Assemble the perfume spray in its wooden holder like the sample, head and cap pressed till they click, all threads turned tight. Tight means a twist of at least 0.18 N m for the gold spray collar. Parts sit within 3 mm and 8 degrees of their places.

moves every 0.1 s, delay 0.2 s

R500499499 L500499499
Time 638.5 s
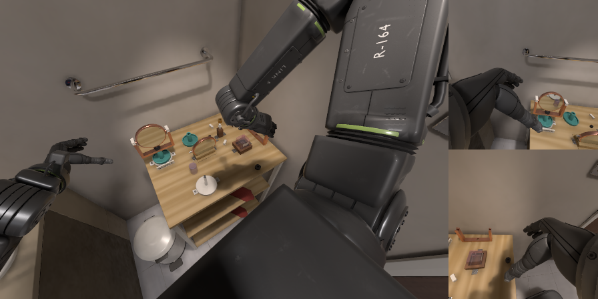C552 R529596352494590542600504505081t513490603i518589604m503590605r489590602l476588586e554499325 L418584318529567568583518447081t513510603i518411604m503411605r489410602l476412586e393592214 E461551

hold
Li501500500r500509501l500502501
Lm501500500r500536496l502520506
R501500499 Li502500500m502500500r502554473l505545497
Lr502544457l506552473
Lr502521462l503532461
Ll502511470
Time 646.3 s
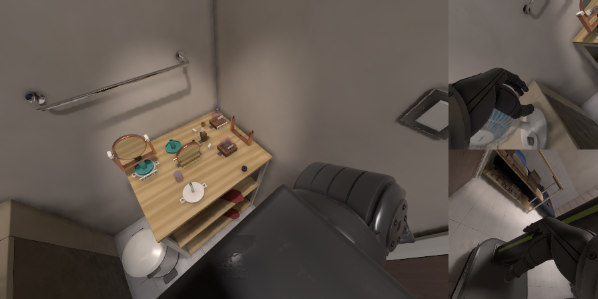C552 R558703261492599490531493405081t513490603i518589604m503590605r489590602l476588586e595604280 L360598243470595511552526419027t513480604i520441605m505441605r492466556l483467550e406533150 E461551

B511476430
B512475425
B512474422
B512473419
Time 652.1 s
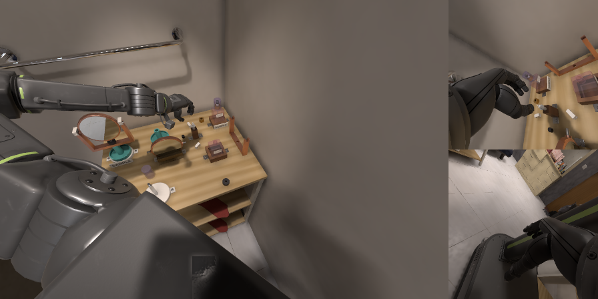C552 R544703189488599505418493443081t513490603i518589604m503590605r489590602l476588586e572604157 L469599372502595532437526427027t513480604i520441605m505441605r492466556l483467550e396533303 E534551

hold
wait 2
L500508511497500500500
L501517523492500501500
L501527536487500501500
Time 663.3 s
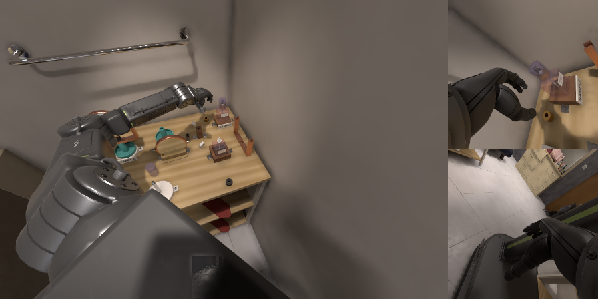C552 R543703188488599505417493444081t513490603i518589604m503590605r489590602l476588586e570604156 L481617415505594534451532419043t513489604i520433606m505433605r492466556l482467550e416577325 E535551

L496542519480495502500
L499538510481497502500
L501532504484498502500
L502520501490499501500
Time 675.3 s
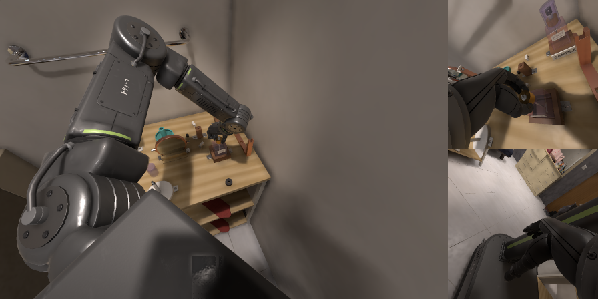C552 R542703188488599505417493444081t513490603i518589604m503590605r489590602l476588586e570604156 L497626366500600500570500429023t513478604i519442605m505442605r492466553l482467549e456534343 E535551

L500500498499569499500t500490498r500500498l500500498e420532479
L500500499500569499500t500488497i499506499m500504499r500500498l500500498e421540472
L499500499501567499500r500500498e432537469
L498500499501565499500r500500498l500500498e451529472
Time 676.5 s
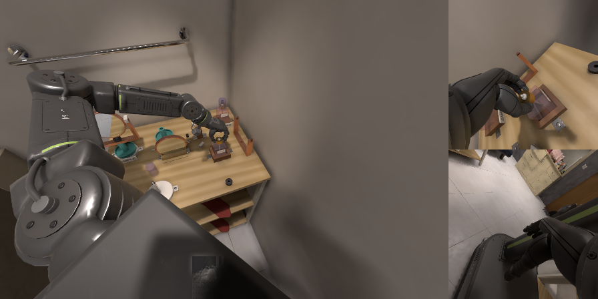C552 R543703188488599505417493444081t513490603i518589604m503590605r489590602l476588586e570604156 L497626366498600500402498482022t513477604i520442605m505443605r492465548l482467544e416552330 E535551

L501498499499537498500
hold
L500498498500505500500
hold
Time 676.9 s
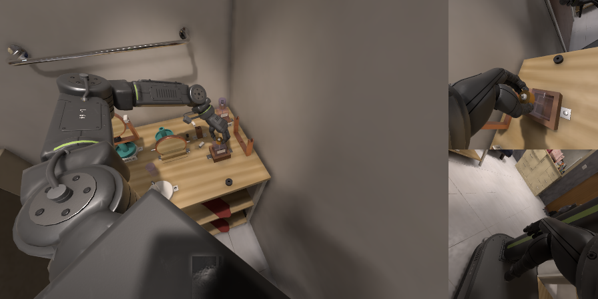C552 R543703188488599505417493444081t513490603i518589604m503590605r489590602l476588586e570604155 L497626366500600500409500542022t513478604i520442605m505443605r492465547l482466543e424556335 E535551

hold
hold
L500499499500498500500t499494499i500503500m500502500
L500499499501493500500t500499500i500499500m500500501
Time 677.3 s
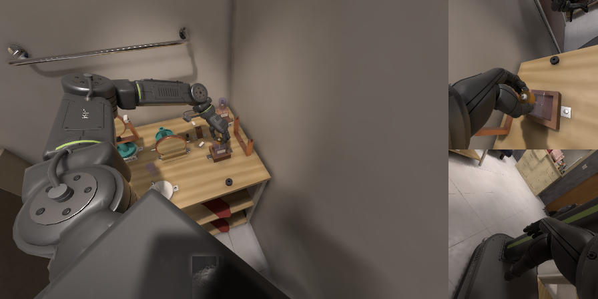C552 R543703188488599505417493444081t513490603i518589604m503590605r489590602l476588586e570604155 L497626366500600500411500546022t513478604i520443605m505443605r492465547l482466543e425556336 E535551

L500499499501478500500t500501500m500499500
L499499499501461500500t500501500i500498500m500498500
L499499499500451500500t500502500i500498500m500498499e475492484
L499499498500449500500t500502500i500497500m500497500
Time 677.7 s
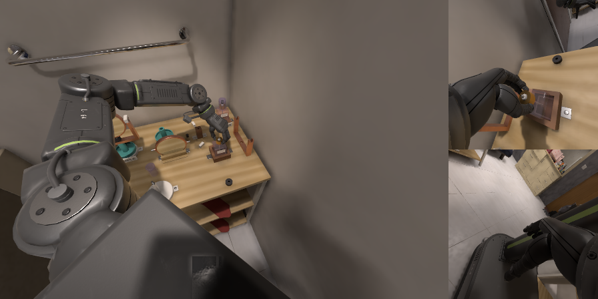C552 R543703188488599505417493444081t513490603i518589604m503590605r489590602l476588586e570604155 L497626366500600500407500537025t513479604i520441605m505442605r492465547l482466543e423556335 E535551

L500499498500450499500t500503500
L501499498500450499500m500499500
L502498499500450499500r500500501l500500501e494506494
L501498499501446500500r500501502
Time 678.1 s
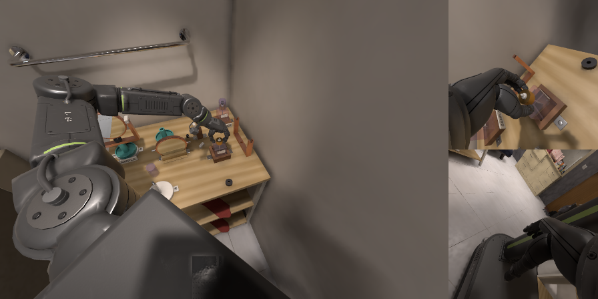C552 R543704188488599505417493444081t513490603i518589604m503590605r489590602l476588586e570605156 L497628366498600500403498478030t512481604i520438605m505439605r492465547l482466543e415554330 E535551

L501498501502439499500
L501498502502434499500l500500501
L501498502502432499500r500500501
L501498501502438500500t500501500r500500502l500500502e540504525
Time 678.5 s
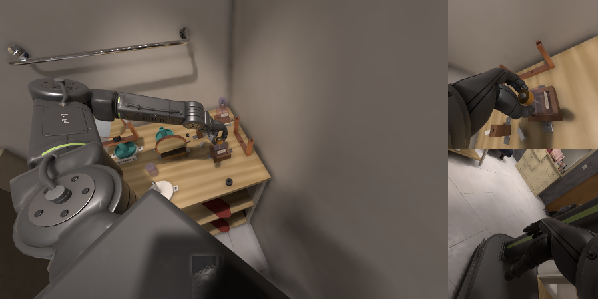C552 R543703188488599505417493444081t513490603i518589604m503590605r489590602l476588586e570604156 L497627365498600498436498423032t512483604i520438605m505438605r492465549l482466544e415555329 E535551

L502500499501448501500m500499500r500501504l500500503e546486527
Re501500500 L501500499500457501500l501501504e554462526
L499499500500461502500r500500504e560449522
L497497502501456502500l501501503e565447516
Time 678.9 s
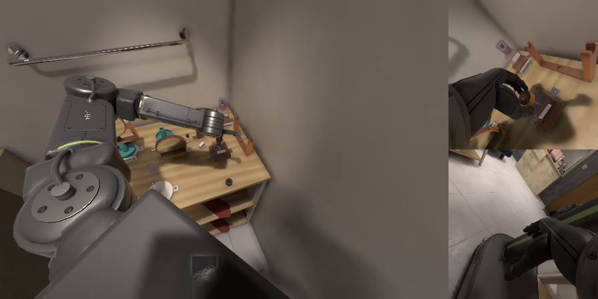C552 R543703188488599505417493444081t513490603i518589604m503590605r489590602l476588586e570604156 L498627366501600499506499400032t512483604i520438605m505438605r492466551l481466546e427557337 E535551

L496497502501451502500t500498500i500502500m500502500e567456510
L497497501501455502500t500493500i500508500m500507500e556469505
L498497501500466502500t500494500i500506500e540480501
L499498500500481501500t501495499i500502499m500502499l500500499
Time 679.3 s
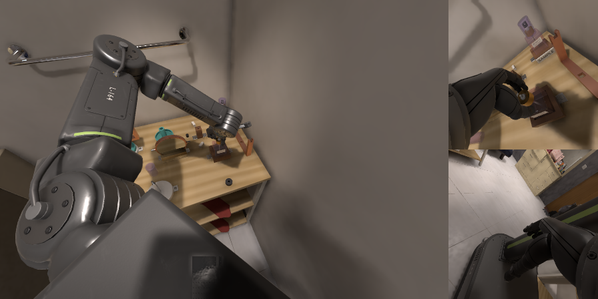C552 R543703188488599505417493444081t513490603i518589604m503590605r489590602l476588586e570604156 L497627366501600500555499416032t512483604i520438605m505438605r492466555l482467550e448540343 E535551

L499499499500496501500t502490498i499503499m500502499r500500498l500500498
L499500499500521500500t502487496i499505498m500504498
L499500500499544500500t501488497r500500498l501500498
L499500500499560500500i499507498m500506498r500500498l501500498e450503493
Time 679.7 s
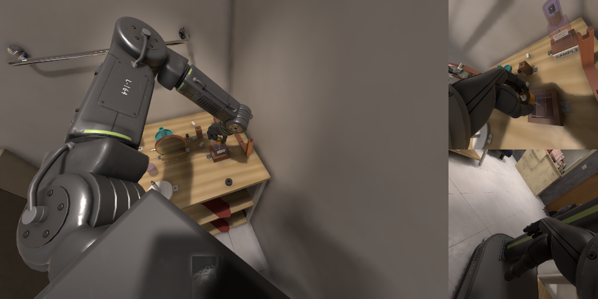C552 R542703188488599505417493444081t513490603i518589604m503590605r489590602l476588586e570604155 L497626366500600500577500436024t512479604i520442605m505441605r492466555l482467549e458535343 E535551

L499499499500567500500r500500498e433516488
L500500498500568500500i499506499r500500498l500500498e422530482
L500499499500568499500t500488497r500500498l500500498e422538474
L499499499501567499500e429537469
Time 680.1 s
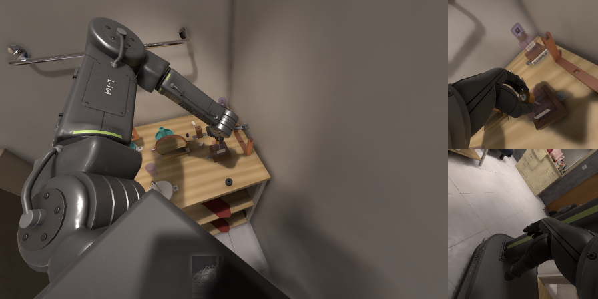C552 R542703188488599505417493444081t513490603i518589604m503590605r489590602l476588586e570604156 L497626366500600499534499406023t513478604i520443605m506442604r492466552l483467547e443536342 E535551

L498499499501566499500r499500498l500500498e447531471
L498499500501560499500e465520478
L499499500500553499500r500499498l500499499
L499499501500548498500e492505495
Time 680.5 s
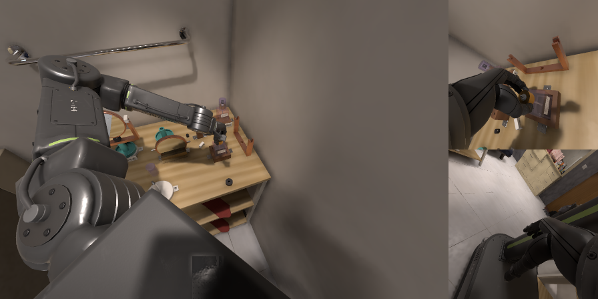C552 R543703188488599505417493444081t513490603i518589604m503590605r489590602l476588586e570604156 L498627365498600499445498416023t513478604i520443605m506442604r492466550l483467545e420548332 E535551

L499499502500546498500e500506501
Re499500499 L500499501500546498500e505512503
L500499501500547499500r499499499l500499499
L500499500500553499500
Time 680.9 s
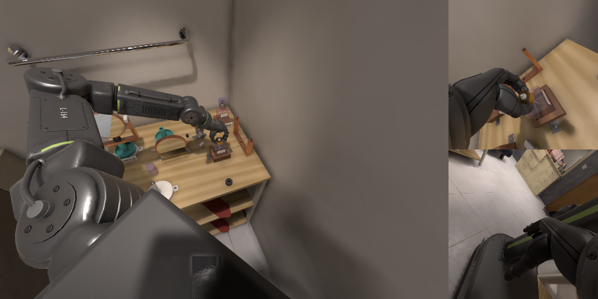C552 R543703188488599505417493444081t513490603i518589604m503590605r489590602l476588586e570604156 L497627366498600500407498464023t513477604i520442605m506442604r492465548l482466544e415551330 E535551

L501499499499558499500t499491498i500505499m499505499
L502498499499543498500t500497500i500502500m500502500r501500500
L502498499499519499500t500501500i500499500m500499500r501501501l500501501
L500498499500488500500t500501500
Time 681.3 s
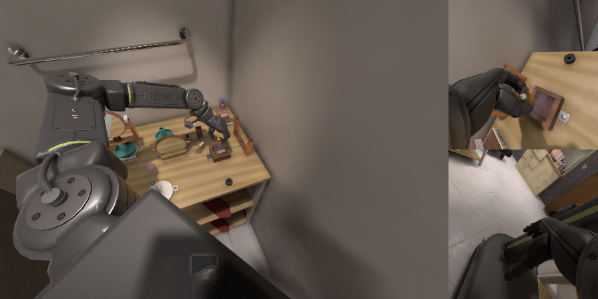C552 R543703188488599505417493444081t513490603i518589604m503590605r489590602l476588586e570604155 L497627366499600500403499526023t513477604i520442605m505442605r491465547l482465543e421554334 E535551

L499499499501465501500t500501500i500498500m500498500
L499499499501452500500t500502500i500497500m500497500
L499499499501449500500m500497500
L500499498500449499500i500498500m500499500
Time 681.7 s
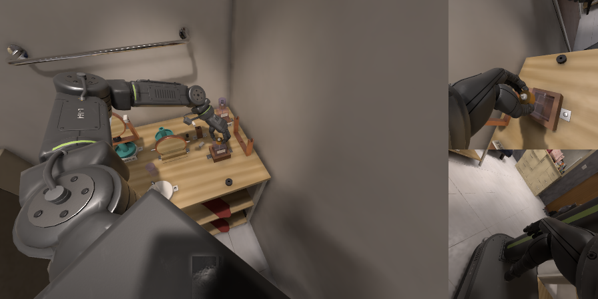C552 R543703188488599505417493444081t513490603i518589604m503590605r489590602l476588586e570604155 L497627366499600500403499526026t513480604i520441605m505440605r492465548l482466544e421555334 E535551

L501499498500451499500t500502500
L502499498500451499500r500500502l501501502
L501499499501448499500t500502500m500499500l501502502
L501498500501442499500r499501505l500501504
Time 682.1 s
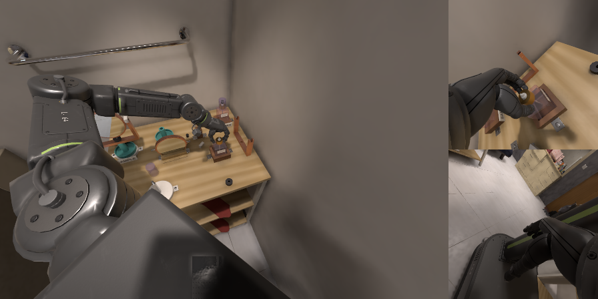C552 R543703188488599505417493444081t513490603i518589604m503590605r489590602l476588586e570604155 L497627366498600500404498472031t513481604i520438605m505438605r492466548l482466544e414554329 E535551

L501498502502436499500l500500503
L501498502502432500500r499500503
L501498501502436500500l500500501
L502499499501447500500r500500502l500500501e543494525
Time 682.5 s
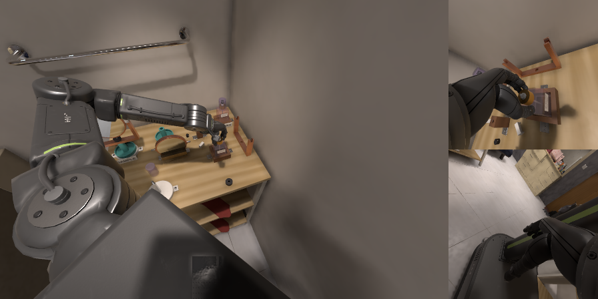C552 R543703188488599505417493444081t513490603i518589604m503590605r489590602l476588586e570604156 L497627365499600498441498420033t513483604i520438605m505437605r492466552l482468547e416555330 E535551

Re501501500 L501500499500457501500l500500501e549471525
L499499500500462502500l500500501e555454522
L497498501501458502500e564448518
L497497502501452502500i500501500e568454512
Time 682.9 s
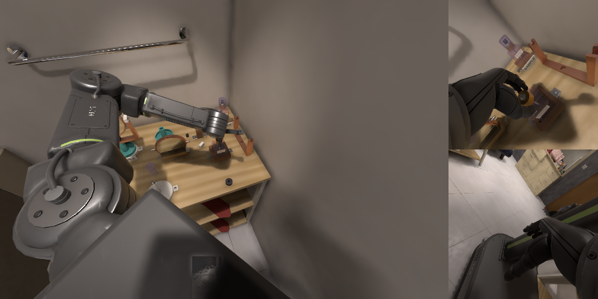C552 R543703188488599505417493444081t513490603i518589604m503590605r489590602l476588586e570604155 L498627365502600499515499401033t513483604i520438605m505437605r491466555l482468549e430553339 E535551

L498497502501453502500t500494500i500506500m500505500e560464506
L499497501500462502500t500490500i500510500m500511500l501500501e545478502
L499497500500475501500t500496500i500502500m500501500l501500500
Lt500492498i499503499m500502499r500500498l501499499e514495500
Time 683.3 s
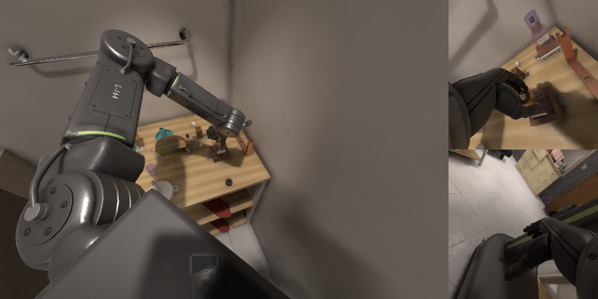C552 R543703188488599505417493444081t513490603i518589604m503590605r489590602l476588586e570604156 L497627366501600500563500422031t513482604i520439605m505438605r491466555l482468549e452538344 E535551

Lt501487496i499504498m500504498l501500498
Lr500500497l501500498
Lt502488497i499507498m499507498l500500498
Lr500500498l500500498
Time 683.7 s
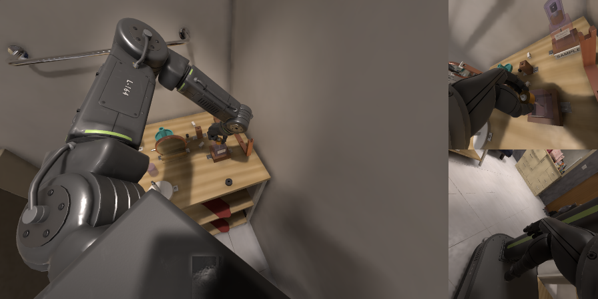C552 R543703188488599505417493444081t513490603i518589604m503590605r489590602l476588586e570604155 L497627366500600500578500438023t513478604i520443605m506441605r491466554l482467549e458535343 E535551

L499500499500501500500r500500498l500500498
L499500499500503500500m500506498r500500498
L499501499500518500500r500500498l500499498
L499500500500539500500
L499500499500557500500r500500498l500499498e455502494
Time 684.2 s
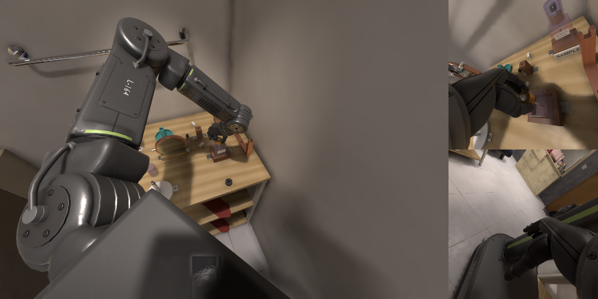C552 R543703188488599505417493444081t513490603i518589604m503590605r489590602l476588586e570604155 L497627366500600500577500437022t513478604i520443605m505443605r492467551l482467546e458535343 E535551

L499500499499565500500e438512490
L500500498499567499500e425525484
L500500499500568499500t499487497r500499499l500499499e421535476
L499500499501567499500e426539470
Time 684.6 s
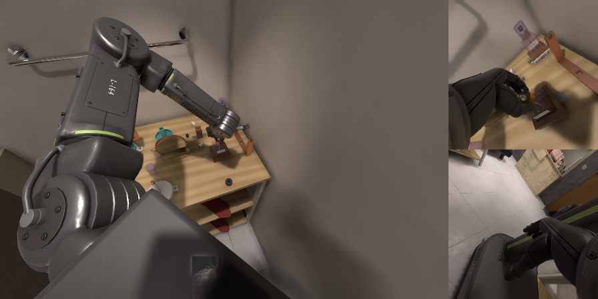C552 R542703188488599505417493444081t513490603i518589604m503590605r489590602l476588586e570604156 L497627366499600499530500405022t514478604i520443605m505443605r492467549l482466544e445536342 E535551

L498500499501567499500e439534469
L498500499501562499500e459523475
L498499500500555499500r500499499
L499499501500549498500e491505494
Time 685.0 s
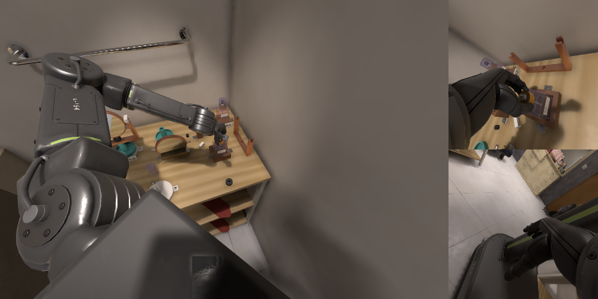C552 R543703188488599505417493444081t513490603i518589604m503590605r489590602l476588586e570604156 L498627366499600499450498413022t513477604i520443605m505442605r492466548l482465543e421547333 E535551

L500499501500546498500e498506500
Re499500500 L500499501500546498500e503511502
L500499501500546499500
L500500500499551499500
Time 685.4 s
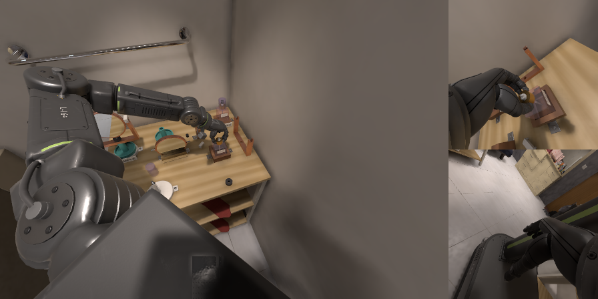C552 R543703188488599505417493444081t513490603i518589604m503590605r489590602l476588586e570604156 L497627366498600500408498460022t513477604i520443605m505442605r492465547l482465543e415550330 E535551

L501499500499558499500t499489497r500499500
L502499499499549498500t500495499i500503500m500503500
Lt500501500i500499500m500500501r500501500
L501499499499497499500m500499500r500501500
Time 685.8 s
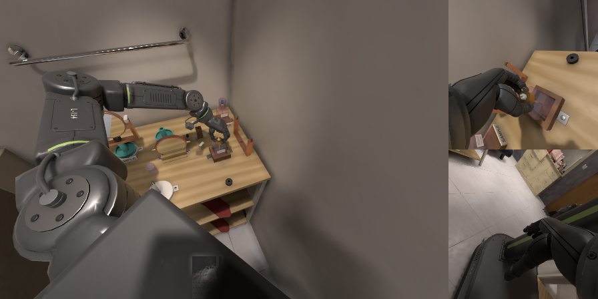C552 R543703188488599505417493444081t513490603i518589604m503590605r489590602l476588586e570604156 L497627366498600501402498521022t513477604i520443605m505442605r492465547l482465543e421554334 E535551

L499499498500470500500t499501500i500498500m500498500
L499499498500454501500t499501500i500498500m500497499
L499499499500449500500t500503500i500496500m500496500
L500499499500449499500
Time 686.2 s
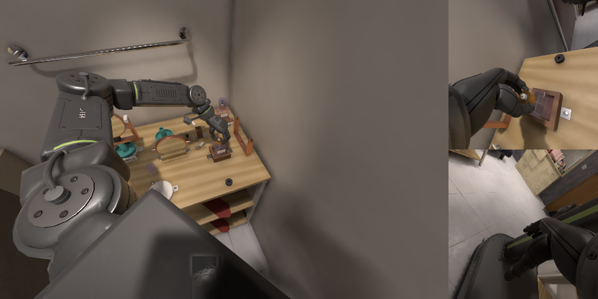C552 R543703188488599505417493444081t513490603i518589604m503590605r489590602l476588586e570604155 L497627366499600500405499530025t513479605i520441605m505441605r492465547l482465543e422555334 E535551

L501499498500450499500t500504500m500499500r500500501l500500501
L502498498500450499500i499500500
L501499499501448499500r500501505l500502504
L501499500501442499500r500501504l500501503
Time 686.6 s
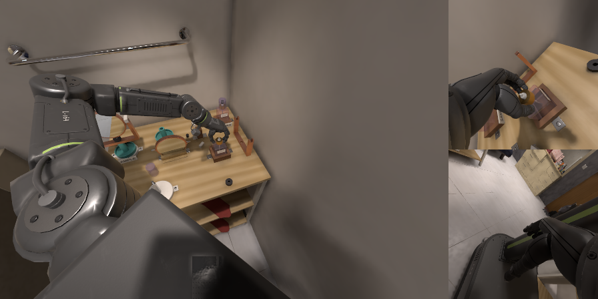C552 R543703188488599505417493444081t513490603i518589604m503590605r489590602l476588586e570604155 L497627366498600500403498476031t513482605i520438605m505438605r492465547l482465543e415553329 E535551

L501498501502436499500l501501505
L501498502502432500500i501500500r500500502
L501498502502433500500r500499503l501501502e539506525
L501499500501441500500m501499500l500500501e545496526
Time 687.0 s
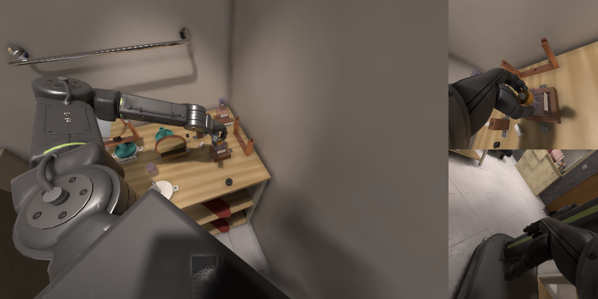C552 R543703188488599505417493444081t513490603i518589604m503590605r489590602l476588586e570604156 L497627365499600498445498416033t513484605i519438605m505438605r492466552l482467547e416555330 E535551

Re501500500 L502500499501450501500r500500502l500500501e555471527
L500500499500455502500l500500501e563452524
L497498501501452502500e571445518
L496496502501449502500t500497500i500502500e569452510
